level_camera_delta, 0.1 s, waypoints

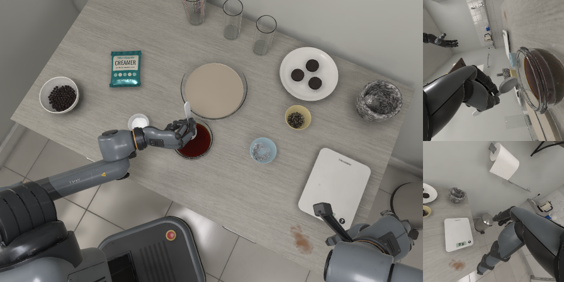R 275 647 -17, 0 100 0, 95 0 32, 96, tips 17 -13 122, 29 106 123, 6 107 125, -18 107 121. L -82 919 282, 59 35 73, -81 24 54, 0, tips 17 -40 123, 24 -55 124, 6 -54 123, -14 -43 57. Camera 1053, -1 97 24, 100 1 0

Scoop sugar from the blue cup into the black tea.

R500501501 L567477485505506510500t501489496i499506498m500505498r500500500
